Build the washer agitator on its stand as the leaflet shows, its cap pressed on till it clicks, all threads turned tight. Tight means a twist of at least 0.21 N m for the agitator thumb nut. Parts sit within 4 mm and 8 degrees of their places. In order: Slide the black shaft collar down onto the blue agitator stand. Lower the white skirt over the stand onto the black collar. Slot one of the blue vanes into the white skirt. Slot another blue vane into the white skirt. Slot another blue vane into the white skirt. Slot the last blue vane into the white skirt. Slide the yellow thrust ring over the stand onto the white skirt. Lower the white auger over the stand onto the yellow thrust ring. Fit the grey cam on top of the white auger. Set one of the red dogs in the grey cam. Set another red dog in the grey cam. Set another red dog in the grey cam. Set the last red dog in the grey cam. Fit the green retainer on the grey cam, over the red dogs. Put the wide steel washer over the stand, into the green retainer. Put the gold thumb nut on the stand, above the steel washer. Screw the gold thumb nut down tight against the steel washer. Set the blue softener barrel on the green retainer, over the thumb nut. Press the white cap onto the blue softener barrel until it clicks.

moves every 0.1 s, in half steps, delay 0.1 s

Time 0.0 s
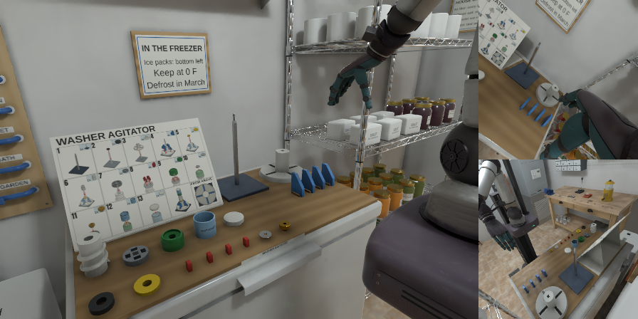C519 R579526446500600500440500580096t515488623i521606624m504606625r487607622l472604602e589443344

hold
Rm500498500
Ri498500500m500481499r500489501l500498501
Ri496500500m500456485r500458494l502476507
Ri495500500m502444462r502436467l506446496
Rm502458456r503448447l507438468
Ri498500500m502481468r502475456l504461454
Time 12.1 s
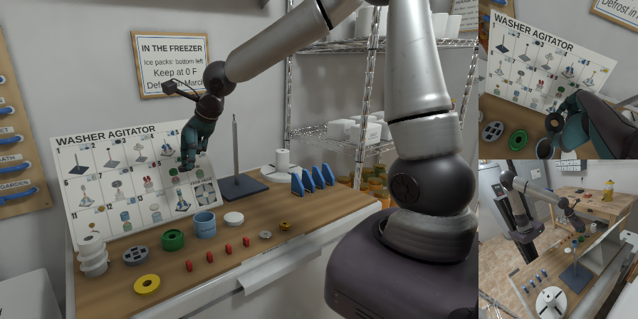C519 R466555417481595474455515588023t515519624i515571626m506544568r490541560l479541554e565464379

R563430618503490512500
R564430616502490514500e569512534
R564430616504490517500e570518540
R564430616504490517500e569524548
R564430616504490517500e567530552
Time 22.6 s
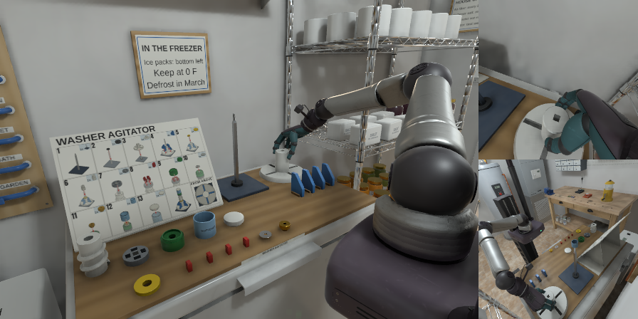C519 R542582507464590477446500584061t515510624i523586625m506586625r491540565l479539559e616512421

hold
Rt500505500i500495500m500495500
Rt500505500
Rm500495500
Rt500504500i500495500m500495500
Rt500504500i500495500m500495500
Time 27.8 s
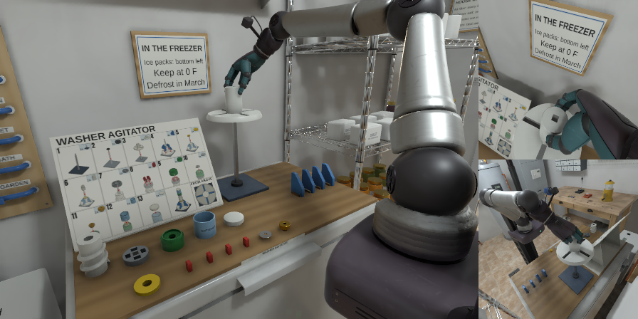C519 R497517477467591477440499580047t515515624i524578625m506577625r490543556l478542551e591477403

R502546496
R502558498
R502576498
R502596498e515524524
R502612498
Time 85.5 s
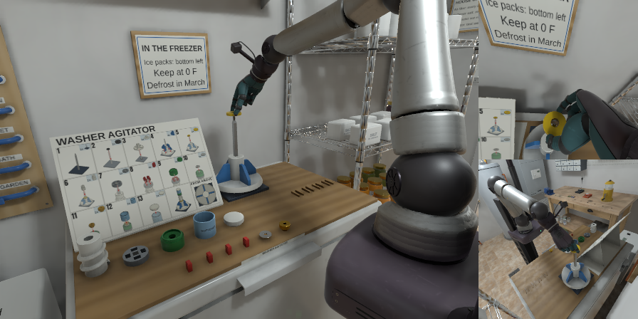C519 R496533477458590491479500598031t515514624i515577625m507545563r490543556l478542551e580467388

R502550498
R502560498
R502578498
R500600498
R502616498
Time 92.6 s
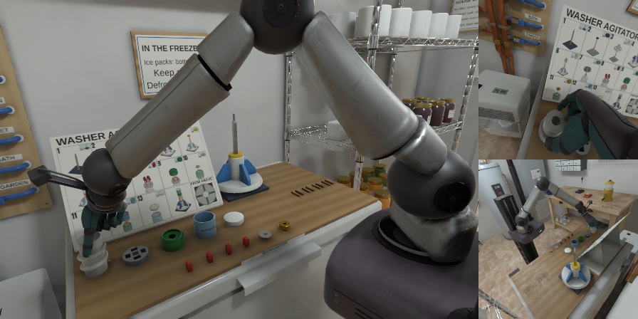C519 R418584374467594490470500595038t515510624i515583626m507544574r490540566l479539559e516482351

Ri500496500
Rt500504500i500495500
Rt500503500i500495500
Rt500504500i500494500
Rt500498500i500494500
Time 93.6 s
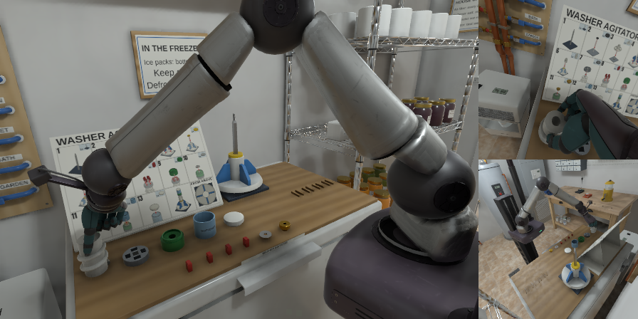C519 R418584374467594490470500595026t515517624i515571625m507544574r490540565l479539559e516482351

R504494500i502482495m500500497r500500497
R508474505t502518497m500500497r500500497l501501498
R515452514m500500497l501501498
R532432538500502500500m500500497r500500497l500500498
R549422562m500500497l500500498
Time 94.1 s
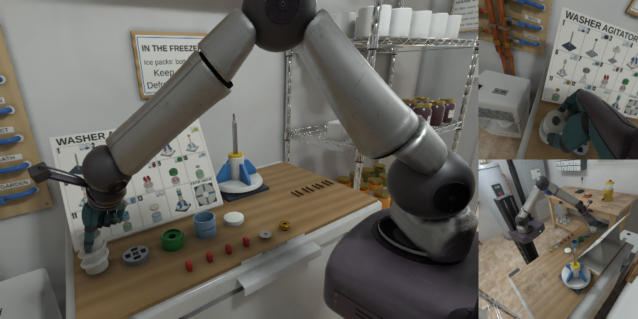C519 R418582374467594490470499595024t515518624i514570625m507544569r490540561l479540555e517481352

R565422582
R574422593498502500500i503483496m500500497r500501498l500501498
R578422597
R580422599500504500500
R581422602m500501498r500501498l500501498
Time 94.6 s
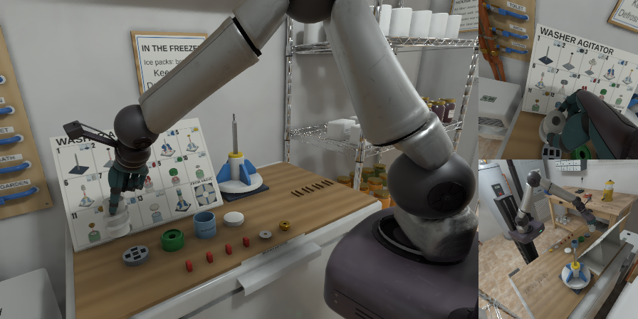C519 R429567389467594490471500596024t515518624i515570625m507544565r490541558l478541552e530471358

R580422599
R580422599500502500500
R579422601r499502499
R581422602500504500500
R581422602
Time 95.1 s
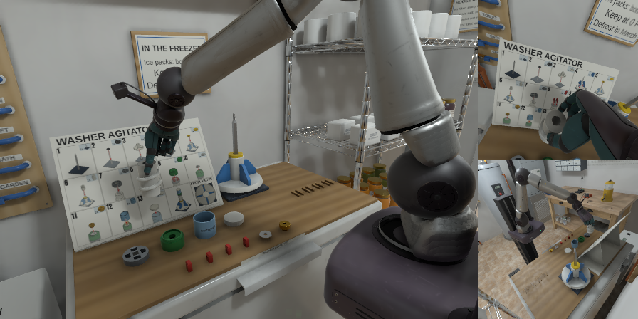C519 R444552409467594491473500596024t515518624i515570625m507545563r490542556l478542551e546464363

R581422600
R580422599500502500500
R580422599500502500500
R580422599500502500500
R579422601
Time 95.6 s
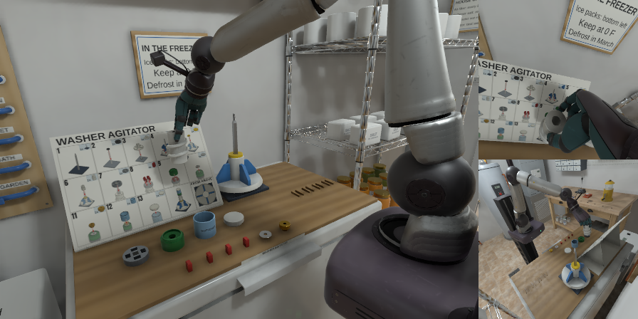C519 R459538428467594491475500597024t515518624i515570625m507545563r490543556l478542551e558461365

R581424602500502500500
R579422601
R580422599500504500500
R580424599
R581426600500504500500
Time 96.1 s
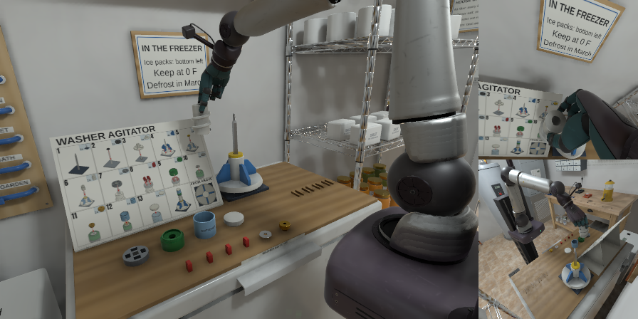C519 R474523448467594492476500597024t515518624i515570625m507545563r490543556l478542551e564460367

R581438602e514508538
R581452602
R574472593502502500500
R566488580
R552500560
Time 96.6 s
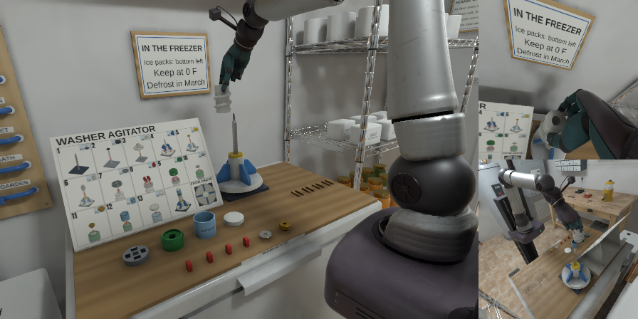C519 R489512468467594492478500598024t515518624i515570625m507545563r490543556l478542551e567462374

R537504544
R523502527
hold
hold
hold
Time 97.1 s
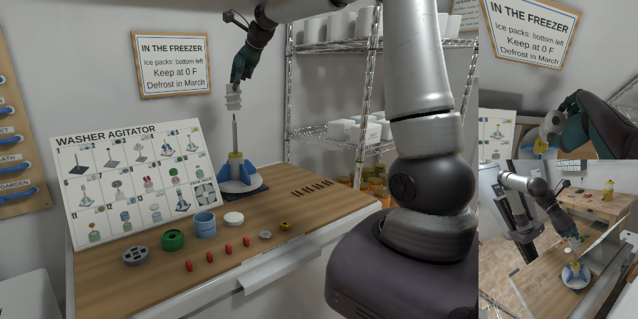C519 R496512477467594493478500598024t515518624i515570625m507545563r490543556l478542551e567463378

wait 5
R500498496
hold
hold
hold
hold
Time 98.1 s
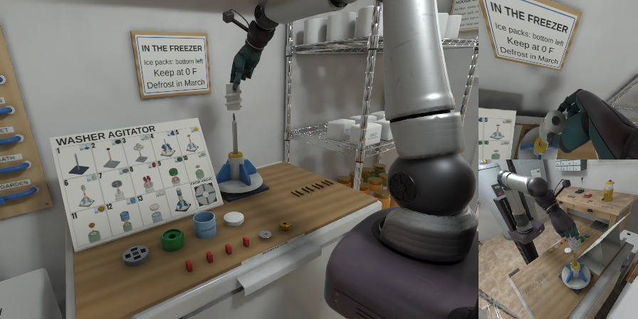C519 R496512477467594493479500598024t515518624i515570625m507545563r490543556l478542551e567463378

R504508498498500502500
R504516498496500502500
R504528498
R502532498
R502538498
R502538498
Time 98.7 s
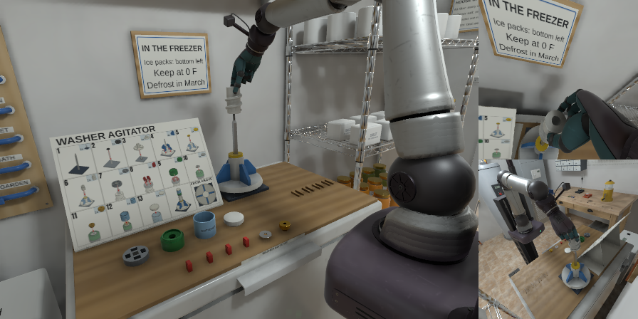C519 R496516477466594491479501598024t515518624i515570625m507545563r490543556l478542551e567463379

R502540498
R502542498
R502548498
R502556498
R502576498
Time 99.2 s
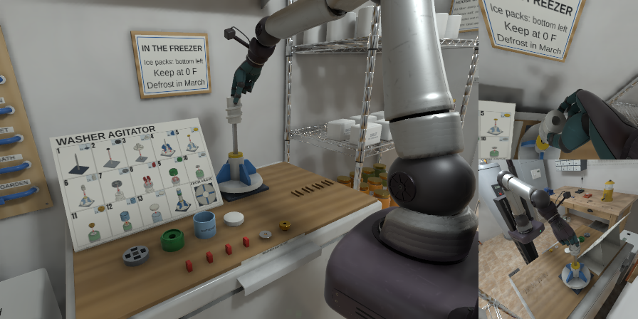C519 R496524477466594491479501598024t515518624i515570625m507545563r490543556l478542551e567463380

R502592498
R502604498
R502604498
R502590498
R502570498
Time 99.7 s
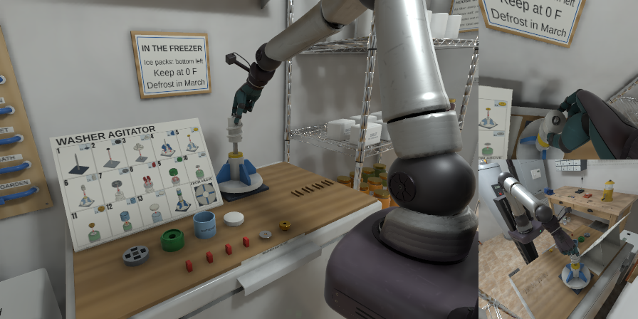C519 R496542477466594491479501598024t515518624i515570625m507545563r490543556l478542551e566465384

R502542496
hold
R502506498
hold
hold
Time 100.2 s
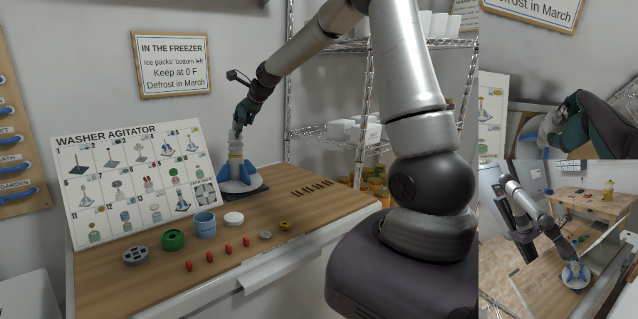C519 R496551477466594491479501598024t515518624i515570625m507545563r490543556l478542551e565467387

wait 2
Rt501514497i501487497
Rt500505499i500496499
Rt500499500i500501500
R502494498t500497500i500503500
R502472498t500495500i500505500
R502442498t500486500i500517500m500499505r500498504l500499504
R502408498t500489500i500514500m500499506l500499503
R500386496t500494500m500500506r500498507l501498506
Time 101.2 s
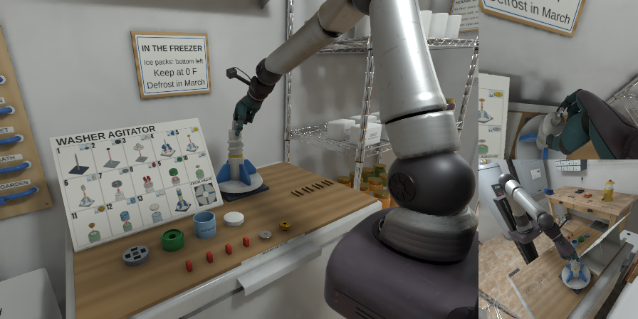C519 R496548477466594491479501598035t514511624i515578625m507544563r490543556l478541551e565466386

R494390485m499500506r500500504l500500503
R483412470500502500500m499500506r500500503l500501503
R464446440r500500502l500500502
R447478414500504498500m500500502r500500502
R436510392500506498500r500500502
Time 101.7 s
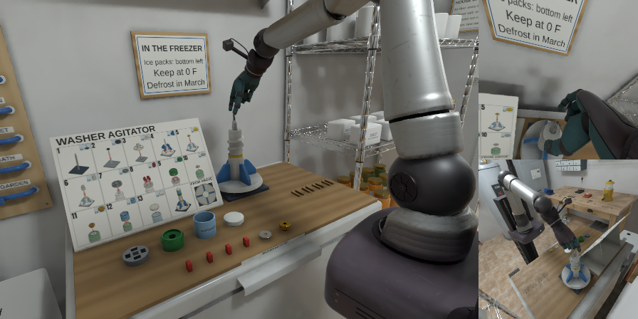C519 R494530474466594492479501598045t515505624i515588625m506544574r490541563l478541557e566463378

R430536386500506496500r500500502l501500501
R432558386500506498500l501500501
R434574388500506498500r500499501
R436580390502506498500l500499501
R436584392502506496500
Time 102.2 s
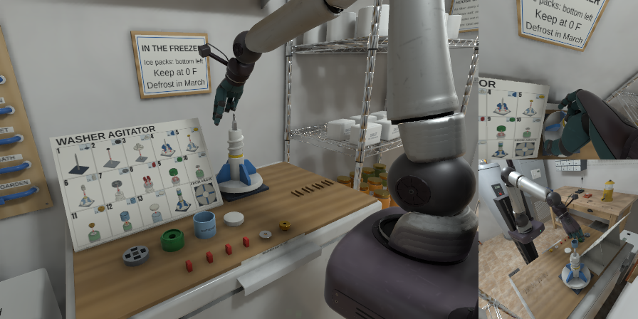C519 R481536453467594493483501599045t515505624i515588625m506544574r490541566l479540559e563461368

R436584392e459506485
R436586392500506496500
R437586392
R437584392500506498500l501500500
R437584392500506498500
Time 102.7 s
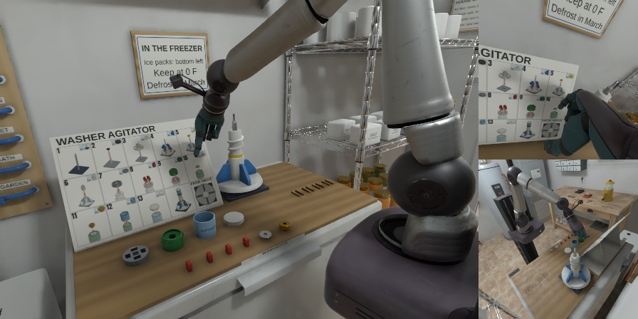C519 R468553432470595495487501599045t515505624i515588625m506544574r490540566l478539560e554462364

R436584392500506498500
R435584394500506498500
R435584394500506498500
R437584394500506498500
R437582394502506498500
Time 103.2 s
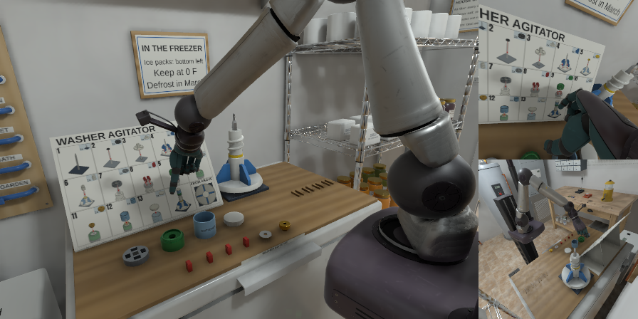C519 R455570411471596496490501600045t515505624i515588625m506544574r490540566l479539560e539466359

R439582395502506496500
R441578399500506498500
R448572410500506498500
R456562423e441548473
R466546440500502498500e454538481
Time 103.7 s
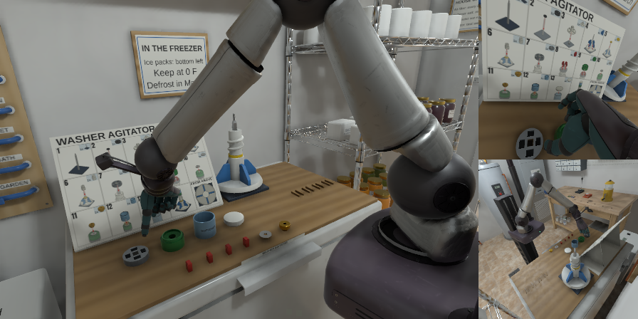C519 R443586391473596498495500600045t515505624i515588625m506544574r490540566l479539560e523476351

R477532457500502498500
R487518474
hold
hold
hold
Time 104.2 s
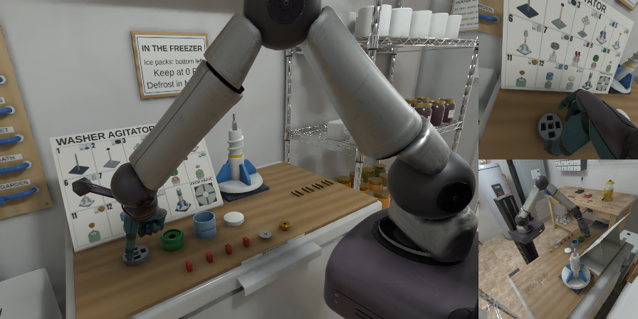C519 R437593382474597499496500600045t515505624i515588625m506544574r490540566l479539560e517481348

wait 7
R502512502
R500526502
R500536502
R500536500
R502524500
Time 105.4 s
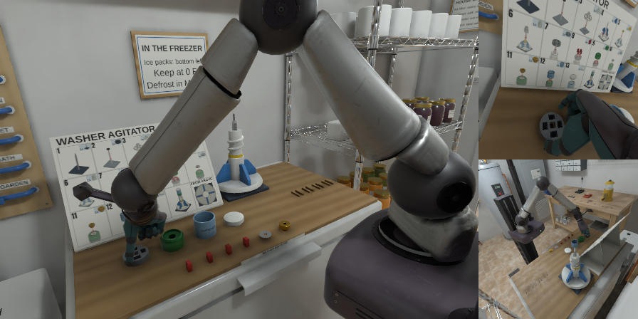C519 R437596383474597499496500600045t515505624i515588625m506544574r490540566l479539560e515483347

R502514498
hold
hold
hold
hold
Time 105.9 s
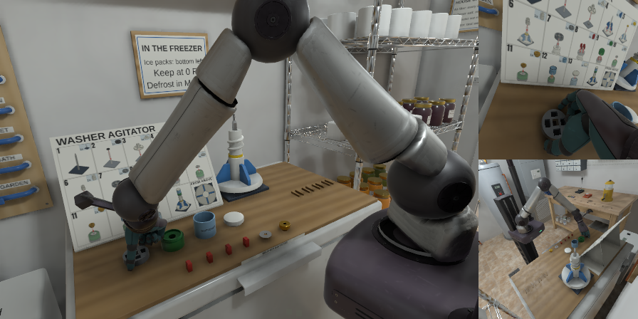C519 R437600382474597499496500600045t515505624i515588625m506544574r490540566l479539560e513485347

Rt500504500i500495500
hold
Rt500504500i500495500
Rt500504500i500495500
Ri500495500
Rt500504500i500495500
Rt501502500i501497500
Rt501507500i501494500m500500498r500500498l500500499
Rt501511499i501489499m500500497r500500497l500500497
Rm500500497l501500497
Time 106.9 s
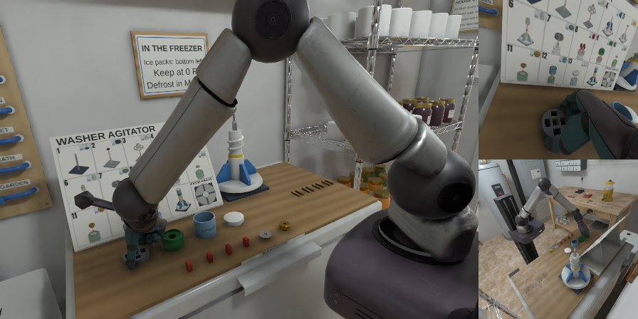C519 R437600382474597499496500600037t515510624i515580625m506544574r490540566l479539559e513485347

R506484505t500513499i501488499m500500497r500500497
R509460511i501487498m500500497r500500497l501501497
R521436528m500500497
R536420554m500500497r500500497
R554412578m500500497r500501497l500500498
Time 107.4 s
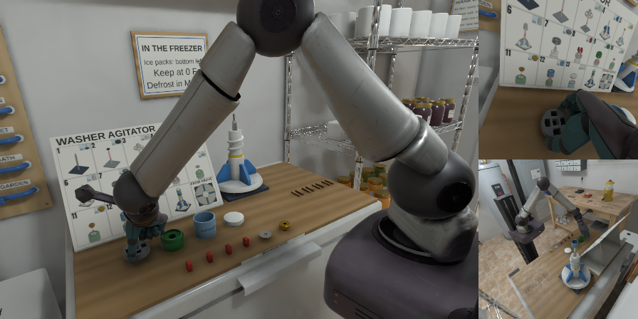C519 R438596384474597499496500600035t515511624i515579625m506544569r490540561l479540555e515482348

R564410596
R569408602m500500497r500501498l500500498
R569408606
R569408606
R569410606m500501498r500501498l500501499
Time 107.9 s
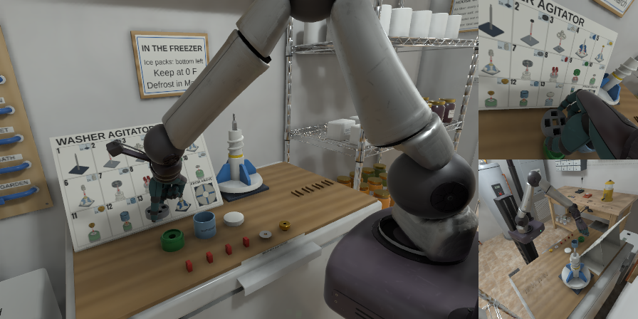C519 R449578401474597499496500600035t515511624i515579625m506544564r490541558l479540552e530471355

R571410606
R571410606
R571408606r499502499l500501499
R569408606
R569408604
